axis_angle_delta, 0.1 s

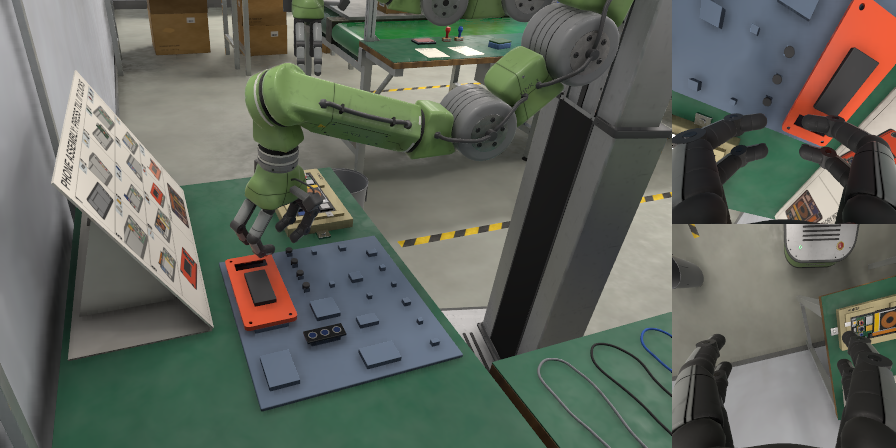R 472 -241 213, 0 0 -100, 0 100 0, 126, tips 18 -74 147, 18 74 147, -18 74 147, -18 -74 147. L 555 243 49, 5 -6 -100, 79 62 0, 34, tips 18 25 131, 18 -25 131, -18 -25 131, -18 25 131. Camera 558 938 537, -12 -83 -54, -99 12 5

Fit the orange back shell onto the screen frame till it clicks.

right position: 0.0 0.0 0.0
left position: 1.0 2.7 -0.3; rotation: 0.17 0.11 -0.98 9.1; gripper: 3.3; thumb: 0.0 0.0 0.0; index: 0.0 0.0 0.0; middle: 0.0 0.0 0.0; ring: 0.0 0.0 0.0
